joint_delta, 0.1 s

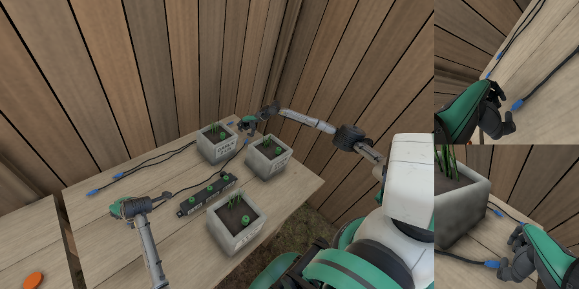R joints 90 32 -73 59 -102 58 -159, 721 -170 32, -9 23 -97, 99 14 -6, 17, tips 17 24 106, 17 69 108, 6 43 75, -10 40 66, -22 39 60. L joints 71 67 -53 80 57 -64 8, 620 493 31, -4 26 -96, -100 -1 4, 14, tips 17 -27 106, 17 -68 108, 6 -43 74, -10 -40 66, -21 -39 59. Torso joints 181. Base. Camera 208 460 722, 54 -47 -70, -61 -79 5

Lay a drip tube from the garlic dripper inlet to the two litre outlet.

R512500482516475517511499t500501500i500498500m500500500r500500500l500500500 L500500500500500500500501t501500500i500500500m500500500r500500500l501500500 B500500500
